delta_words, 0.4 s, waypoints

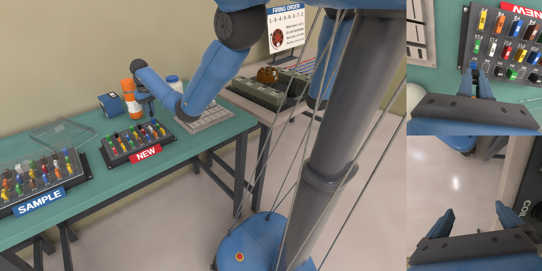R 636 567 1057, 0 100 0, -74 0 67, 94. L -289 506 886, 0 100 1, -82 0 -57, 15. Base. Camera 614, -4 60 80, 100 6 0

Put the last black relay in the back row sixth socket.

R right 0 L left 27 down 18 near 19 tipaway 0 close 15 B500500500
